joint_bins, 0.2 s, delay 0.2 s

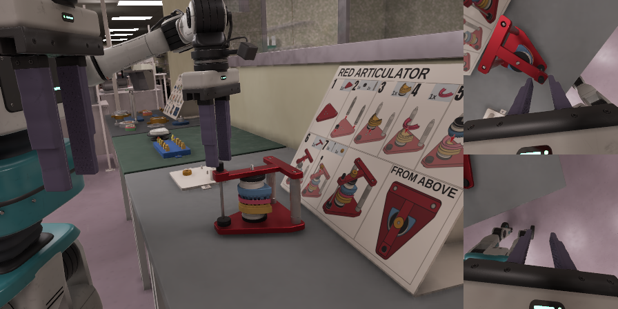R joints -27 122 50 120 124 -91 52, 345 -275 1138, 0 0 -100, -3 -100 0, 43. L joints 108 18 -97 90 107 -88 47, 454 40 1062, 0 0 -100, -40 -92 0, 37. Torso joints 405. Base. Camera 557 -610 1238, -11 96 -25, 99 10 -7

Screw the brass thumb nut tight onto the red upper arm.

128 127 128 128 128 128 128 85 133 155 126 156 128 128 148 80 128 128 128 128
